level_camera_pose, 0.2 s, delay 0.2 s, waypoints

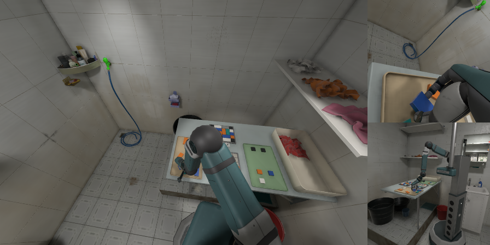R -20 876 361, 11 99 8, -61 0 79, 17, tips 15 24 124, 15 68 125, 7 44 68. Base. Camera 1790, 0 74 67, 100 0 0
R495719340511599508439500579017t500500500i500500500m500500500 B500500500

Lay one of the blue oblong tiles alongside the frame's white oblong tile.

R528716341519598500455509589002t501507499i500494499
